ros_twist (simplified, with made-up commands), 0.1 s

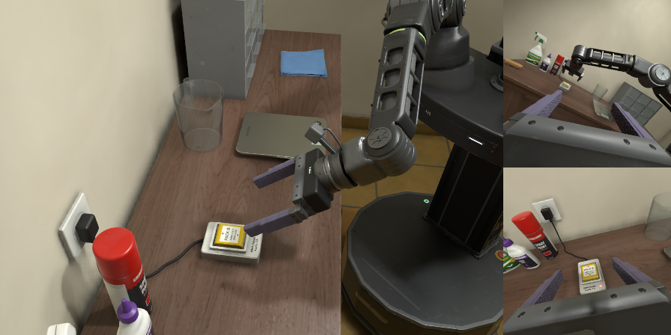R 747 -41 130, 57 -56 -60, -70 -71 0, 110. L 362 231 210, 66 -75 -7, -70 -65 30, 110. Camera 1107 420 770, -44 -58 -68, -80 60 0

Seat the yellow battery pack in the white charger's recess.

finished: true
